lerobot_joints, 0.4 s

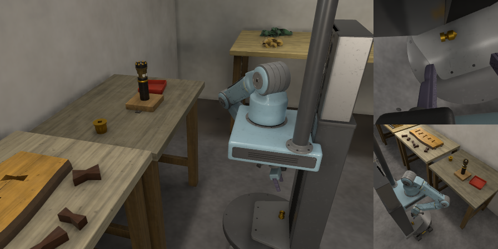R joints 54 118 -16 130 163 60 -55, -45 -86 467, -37 6 -93, 16 99 0, 66. Torso joints 507. Base. Camera 68 1087 1419, 26 -83 -49, -96 -28 -3
{"j1.pos": 53.9, "j2.pos": 118.3, "j3.pos": -15.8, "j4.pos": 129.7, "j5.pos": 163.3, "j6.pos": 60.3, "j7.pos": -55.3, "grip.pos": 91, "t1.pos": 506.6, "forward.pos": 0.0, "left.pos": 0.0, "turn_left.pos": 0.0}

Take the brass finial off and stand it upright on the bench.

{"j1.pos": 53.9, "j2.pos": 118.4, "j3.pos": -15.8, "j4.pos": 129.6, "j5.pos": 163.3, "j6.pos": 60.2, "j7.pos": -55.2, "grip.pos": 91, "t1.pos": 463.7, "forward.pos": 0.0, "left.pos": 0.0, "turn_left.pos": 0.0}
